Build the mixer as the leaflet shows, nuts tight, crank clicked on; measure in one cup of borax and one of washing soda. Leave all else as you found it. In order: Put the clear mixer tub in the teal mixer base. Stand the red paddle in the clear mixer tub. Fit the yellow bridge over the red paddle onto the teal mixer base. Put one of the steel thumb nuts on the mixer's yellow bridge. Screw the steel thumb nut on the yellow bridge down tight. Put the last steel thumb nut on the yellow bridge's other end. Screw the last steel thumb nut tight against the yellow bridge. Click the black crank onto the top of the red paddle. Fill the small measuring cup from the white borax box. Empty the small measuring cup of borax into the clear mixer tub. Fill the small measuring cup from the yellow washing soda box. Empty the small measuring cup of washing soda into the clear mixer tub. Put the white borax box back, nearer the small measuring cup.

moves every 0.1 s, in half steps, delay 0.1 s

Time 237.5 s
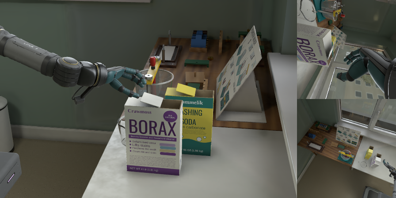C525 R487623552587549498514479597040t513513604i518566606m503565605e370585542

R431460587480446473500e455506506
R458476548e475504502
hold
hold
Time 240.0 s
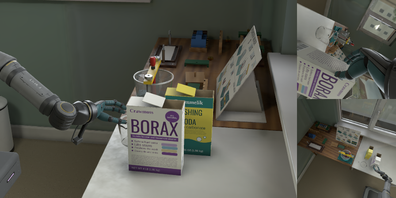C525 R479656564592536515489489599041t519513605i518566606m503566605e375602554

hold
Rt496499500
hold
Rt497499499
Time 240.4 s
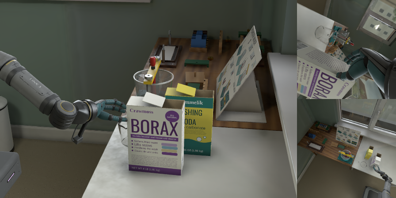C525 R478656564592536515489489599041t513512605i518566606m503566605e375601554

hold
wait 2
R490502500t499495500i500505500m500505500
R479506501t499488500i500511500m500511500
R475520502t500482500i500515500m500515500
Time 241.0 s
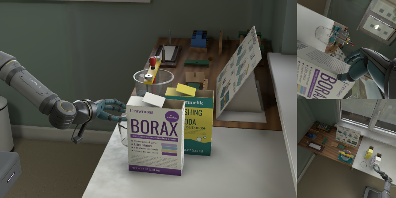C525 R477656564592536515489489599051t511507604i518571606m503571605e374601554

R477534503t501483499i500515499m500517500
R485546501t502488499i500513498m501514500
R492552500
R500556498500500502500m500503500
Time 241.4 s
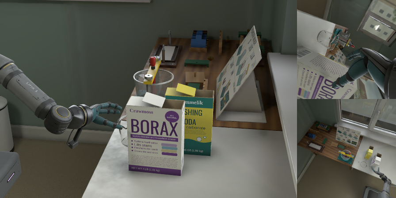C525 R474662565592535515489489599081t513490603i518588604m504589605e374603555

R506560499e524540514
R513562497501502504500e530544513
R519562498e532546511
R521560497503502505500e533540510
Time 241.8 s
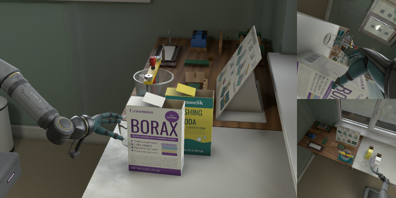C525 R476671565592537514489488599081t513489603i518589604m503590605e378610557

R521554497501502504500e534538506
R515540497e524530503
R511526498
hold
